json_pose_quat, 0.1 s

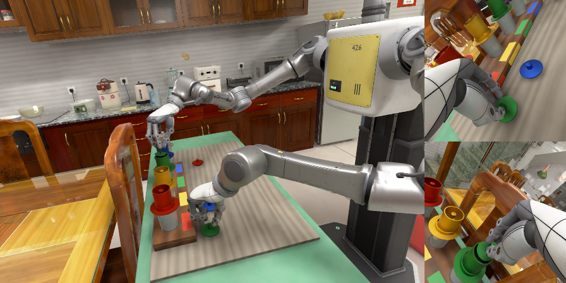R 795 -68 197, 21 11 -97, 86 45 24, 3, tips 17 39 134, 26 56 136, 6 59 135, -11 46 61. L 687 200 50, 5 -4 -100, -77 63 -6, 16, tips 16 -35 134, 26 -67 135, 7 -67 135, -11 -44 71. Base. Camera 732 712 485, -14 -92 -37, -97 20 -11
{"right": {"position": [0.795, -0.068, 0.197], "rotation": [0.062, 0.513, 0.850, 0.104], "gripper": 0.003, "thumb": [0.017, 0.039, 0.134], "index": [0.026, 0.056, 0.136], "middle": [0.006, 0.059, 0.135], "ring": [-0.011, 0.046, 0.061]}, "left": {"position": [0.687, 0.200, 0.050], "rotation": [0.012, -0.430, 0.903, -0.028], "gripper": 0.016, "thumb": [0.016, -0.035, 0.134], "index": [0.026, -0.067, 0.135], "middle": [0.007, -0.067, 0.135], "ring": [-0.011, -0.044, 0.071]}, "base": [0.000, 0.000, 0.000]}

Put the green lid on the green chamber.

{"right": {"position": [0.792, -0.069, 0.192], "rotation": [0.061, 0.513, 0.851, 0.100], "gripper": 0.000, "thumb": [0.015, 0.047, 0.132], "index": [0.025, 0.052, 0.134], "middle": [0.007, 0.055, 0.134]}, "left": {"position": [0.686, 0.199, 0.040], "gripper": 0.009, "thumb": [0.017, -0.038, 0.134], "index": [0.026, -0.063, 0.135], "middle": [0.007, -0.061, 0.135], "ring": [-0.011, -0.044, 0.072]}}
